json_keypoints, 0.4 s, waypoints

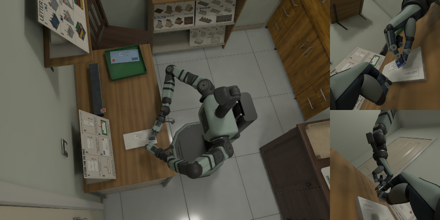R 451 7 877, 41 57 -71, 42 58 70, 0, tips 13 36 104, 14 46 105, 6 37 55, -8 35 49. L 498 62 865, 25 -24 -94, -66 66 -35, 0, tips 18 -37 68, 15 -39 104, 5 -37 62, -8 -33 56. Base. Camera 587 471 2589, -13 -35 -93, -98 19 7
{"right": {"points": [401.2, -60.8, 962.3, 446.8, 1.3, 869.8, 455.2, 12.9, 883.8], "thumb": [12.9, 36.1, 103.8], "index": [13.8, 45.6, 104.6], "middle": [5.7, 37.4, 55.0], "ring": [-8.1, 35.4, 49.2]}, "left": {"points": [468.2, 91.0, 977.1, 491.6, 68.6, 861.1, 504.9, 55.4, 868.0], "thumb": [17.9, -37.0, 67.5], "index": [14.6, -39.4, 104.3], "middle": [4.9, -36.5, 62.2], "ring": [-8.1, -33.3, 55.5]}, "base": [0.0, 0.0, 0.000]}

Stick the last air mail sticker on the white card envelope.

{"right": {"points": [403.1, -60.1, 958.5, 447.8, 2.6, 866.0, 456.0, 14.3, 880.1], "thumb": [14.2, 39.0, 102.8], "index": [14.3, 42.4, 103.5], "middle": [5.7, 37.4, 54.7], "ring": [-8.1, 35.4, 48.8]}, "left": {"points": [468.1, 91.0, 977.2, 491.4, 68.7, 861.2, 504.7, 55.4, 868.1], "thumb": [17.9, -37.6, 67.1], "index": [14.4, -39.5, 104.5], "middle": [4.8, -36.0, 62.9], "ring": [-8.1, -33.3, 55.4]}, "base": [-0.1, 0.0, 0.000]}
